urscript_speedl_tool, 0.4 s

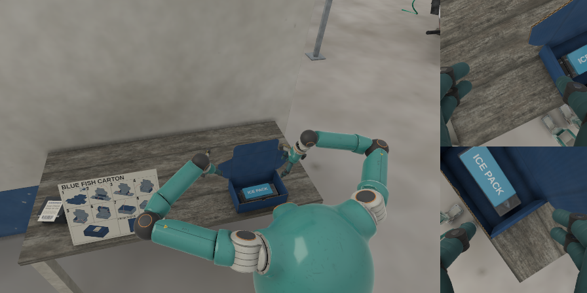R 326 1011 930, -26 95 18, 27 -11 96, 87, tips 0 -52 145, 12 51 147, -12 51 147. L -40 987 870, 10 84 53, 97 4 -24, 99, tips 0 59 146, 12 -57 146, -12 -57 147. Base. Camera 1236, 1 69 73, 100 -2 0

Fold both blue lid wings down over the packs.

speedl(in_tool([-0.096, 0.155, -0.087, -0.27, 0.41, 0.80]), a=5) # right
rq_move(79) # right
set_thumb([0.000, 0.000, 0.000]) # right
set_index([0.000, 0.000, 0.000]) # right
set_middle([0.000, 0.000, 0.000]) # right
speedl(in_tool([0.062, -0.015, -0.005, 0.08, 0.21, -0.27]), a=5) # left
rq_move(55) # left
set_thumb([0.000, 0.000, 0.000]) # left
set_index([0.000, 0.000, 0.000]) # left
set_middle([0.000, 0.000, 0.000]) # left
set_base([0.000, 0.000, 0.000])
